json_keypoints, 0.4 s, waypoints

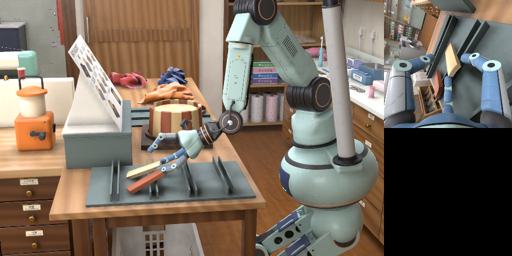R 465 219 68, 88 -1 -48, -48 2 -88, 59, tips 0 -38 147, 33 19 146, -32 19 147. Base. Camera 375 1690 633, -1 -95 -30, -100 1 0
{"arm": {"points": [359.7, 219.2, 125.6, 484.0, 217.9, 103.0, 446.2, 219.3, 33.6], "thumb": [0.0, -37.6, 146.5], "index": [32.6, 18.8, 146.3], "middle": [-32.1, 18.8, 146.6]}, "base": [0.0, 0.0, 0.000]}

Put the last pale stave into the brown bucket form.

{"arm": {"points": [359.6, 219.2, 126.0, 478.0, 218.1, 92.5, 452.1, 219.1, 44.8], "thumb": [0.0, -24.3, 146.5], "index": [22.6, 12.8, 146.3], "middle": [-22.1, 12.8, 146.6]}, "base": [-0.1, 0.2, 0.000]}
